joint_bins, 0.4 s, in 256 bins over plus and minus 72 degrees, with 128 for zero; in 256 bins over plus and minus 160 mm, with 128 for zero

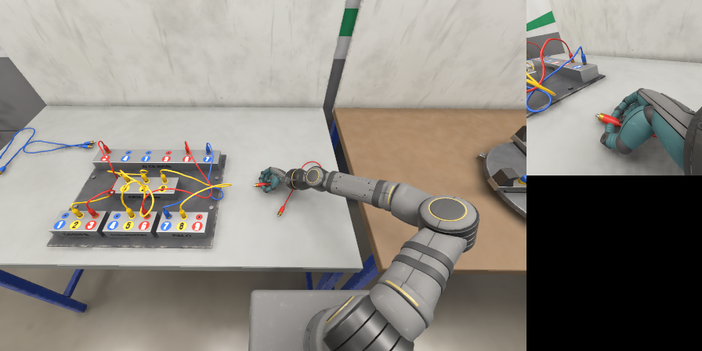R joints 53 78 67 105 -32 12 4, 518 168 -1, -19 72 -67, 97 25 0, 4, tips 15 26 90, 16 48 91, 5 37 62. Torso joints 524. Base. Head 0 50. Camera 17 158 652, 64 0 -77, 0 -100 0

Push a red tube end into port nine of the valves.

130 121 132 131 131 130 132 0 127 127 129 128 129 129 128 128 127 128 128 128 128 128 128
